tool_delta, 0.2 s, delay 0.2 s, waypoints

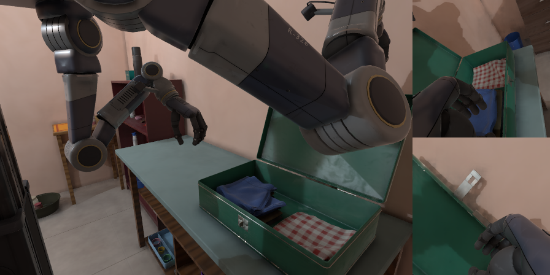R 371 28 563, 11 99 10, 68 -15 72, 26, tips 15 26 124, 21 67 125, 4 67 125, -12 68 122, -28 70 109. L -62 193 637, 6 99 -9, -90 9 42, 36, tips 15 -21 124, 21 -72 125, 4 -73 125, -12 -73 122, -28 -75 109. Base. Camera 450, -1 28 96, 100 3 0

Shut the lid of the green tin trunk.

R503553495493498511501t500499500i500499500m500501500r500501500l500501500 L497557508504498510504t500500500i500498500m500498500r500499500l500498500 B500500500
